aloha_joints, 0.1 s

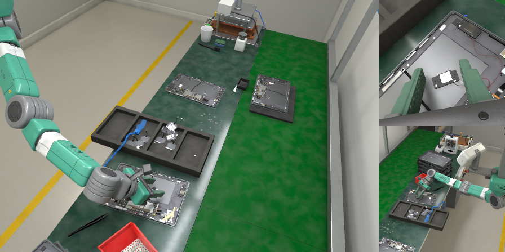R joints -136 -63 133 38 86 -79 103, 667 -203 29, 40 59 -70, 83 -56 0, 46. Torso joints 21. Base. Camera 871 -642 807, -18 68 -71, 94 33 8
[-2.373, -1.107, 2.315, 0.659, 1.493, -1.374, 1.791, 0.42, 0.021, 0.000, 0.000, 0.000]

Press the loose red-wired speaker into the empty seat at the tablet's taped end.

[-2.384, -1.106, 2.307, 0.630, 1.490, -1.361, 1.772, 0.42, 0.021, 0.000, 0.000, 0.000]
